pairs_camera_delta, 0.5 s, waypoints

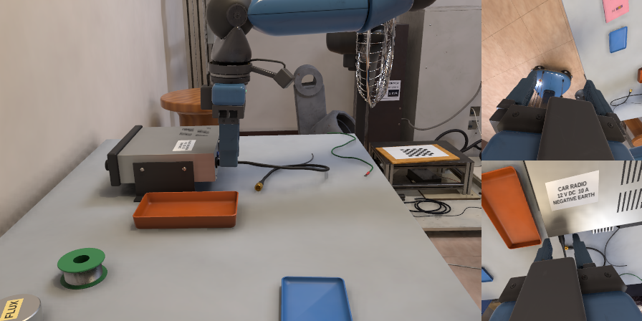R -19 -10 783, -1 94 33, 4 -33 94, 42. L 304 -89 343, 4 94 33, -81 -16 57, 94. Camera 311, -3 -94 -33

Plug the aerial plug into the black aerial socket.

R: position x=+25 y=-65 z=-23 rotation rx=-0.1 ry=-0.5 rz=-0.2 grip=+29 | L: position x=+0 y=+0 z=+0
